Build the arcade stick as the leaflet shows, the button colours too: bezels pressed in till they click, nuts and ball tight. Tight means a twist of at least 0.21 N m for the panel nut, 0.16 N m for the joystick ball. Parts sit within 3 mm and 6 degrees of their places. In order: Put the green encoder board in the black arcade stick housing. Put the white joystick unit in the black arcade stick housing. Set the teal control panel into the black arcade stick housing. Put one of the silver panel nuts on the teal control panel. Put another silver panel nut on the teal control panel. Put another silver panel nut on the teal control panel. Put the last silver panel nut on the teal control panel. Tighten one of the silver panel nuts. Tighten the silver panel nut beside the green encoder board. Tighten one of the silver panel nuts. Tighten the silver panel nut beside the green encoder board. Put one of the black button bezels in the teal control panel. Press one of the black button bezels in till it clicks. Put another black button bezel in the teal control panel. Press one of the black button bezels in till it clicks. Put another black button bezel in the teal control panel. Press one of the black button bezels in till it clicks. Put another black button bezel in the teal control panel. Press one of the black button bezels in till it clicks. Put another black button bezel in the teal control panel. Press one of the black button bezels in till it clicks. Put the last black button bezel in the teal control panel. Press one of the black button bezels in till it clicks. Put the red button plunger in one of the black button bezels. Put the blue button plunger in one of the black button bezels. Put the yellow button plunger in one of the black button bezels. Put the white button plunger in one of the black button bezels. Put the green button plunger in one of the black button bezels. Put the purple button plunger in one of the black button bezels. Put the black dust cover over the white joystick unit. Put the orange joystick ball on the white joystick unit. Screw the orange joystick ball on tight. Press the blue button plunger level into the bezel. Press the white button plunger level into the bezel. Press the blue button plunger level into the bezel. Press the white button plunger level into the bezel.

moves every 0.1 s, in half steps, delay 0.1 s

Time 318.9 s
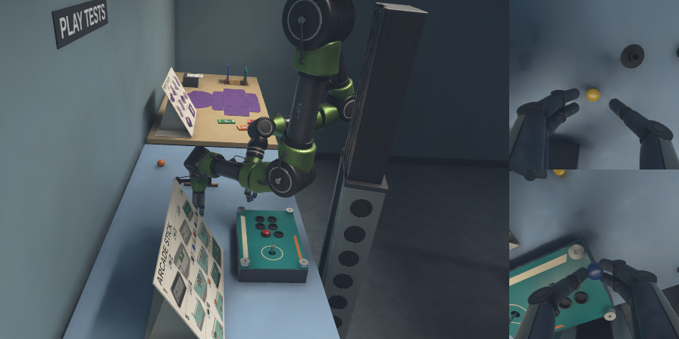C527 R508678539500600501524499597014t500484645i512515647m488515647e583607602 L461695542500600500490500599042t500530645i512471646m488471646e528617472

R551488426
R541490443
R528494458
R521496471
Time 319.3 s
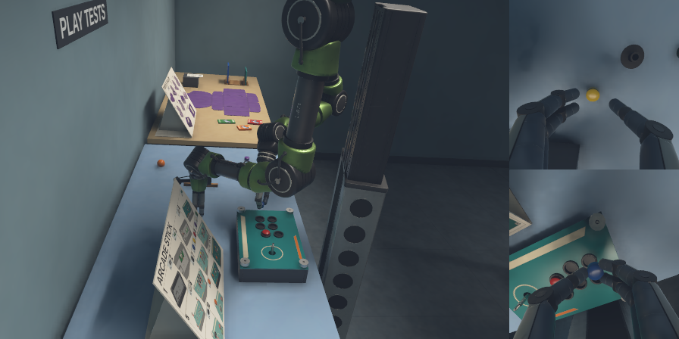C527 R516676528500600500524500597014t500484645i512515647m488515647e574607611 L461695542500600500490500599042t500530645i512471646m488471646e528617472

hold
hold
hold
hold
hold
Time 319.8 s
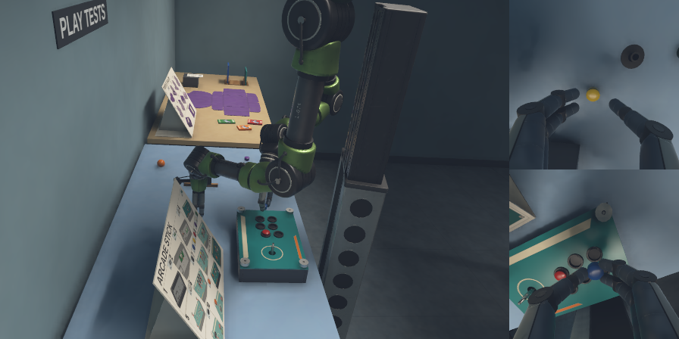C527 R517676526500600500525500597014t500484645i512515647m488515647e572608612 L461695542500600500490500599042t500530645i512471646m488471646e528617472

hold
R503502500
hold
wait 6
R494518501
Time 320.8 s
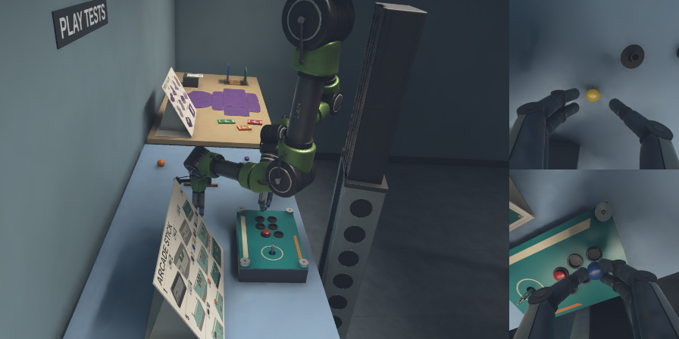C527 R517676526500600500525500597014t500484645i512515647m488515647e573607612 L461695542500600500490500599042t500530645i512471646m488471646e528617472

R488536503
R486546502
R492542501
R497532500
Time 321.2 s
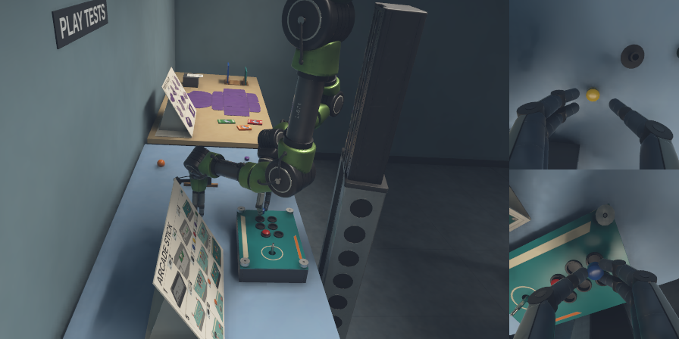C527 R515682527501600500525500597014t500484645i512515647m488515647e573608609 L461695542500600500490500599042t500530645i512471646m488471646e528617472

R500524500
R501518498
R503516500
R501512498
